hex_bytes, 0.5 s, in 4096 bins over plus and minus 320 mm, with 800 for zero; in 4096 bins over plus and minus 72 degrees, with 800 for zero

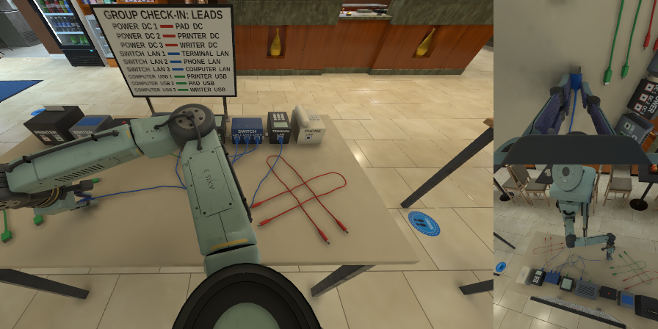R -500 469 304, -21 86 46, -35 -50 79, 17. Base. Head 0 46. Camera 1294, 0 72 70, 100 0 0

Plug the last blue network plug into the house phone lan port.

80281B7F18DE8007FFE64800800800800800
